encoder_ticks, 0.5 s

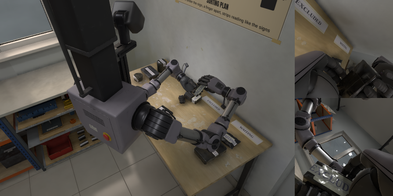R joints 36 24 79 119 -89 -90, 574 -169 269, 30 85 -43, -33 51 79, 40, tips 15 19 124, 23 74 125, 5 74 125, -13 73 121, -33 68 109. L joints 49 -19 57 63 -100 70, 552 -153 249, -59 -77 25, -33 51 79, 40, tips 15 -19 124, 23 -74 126, 5 -74 125, -13 -73 122, -33 -68 109. Torso joints 390. Base. Camera -383 -558 1075, 56 50 -66, 60 -80 -9
2452,2318,2952,3405,1038,1022,40,15,19,124,23,74,125,5,74,125,-13,73,121,-33,68,109,2601,1826,2700,2761,913,2842,40,15,-19,124,23,-74,126,5,-74,125,-13,-73,122,-33,-68,109,390,0,0,2048

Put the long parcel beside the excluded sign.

2453,2318,2952,3404,1038,1023,25,16,34,121,22,65,123,5,69,124,-13,71,121,-32,68,109,2601,1827,2700,2760,913,2842,56,15,-9,124,24,-83,126,5,-82,125,-14,-83,122,-35,-81,109,390,0,0,2048
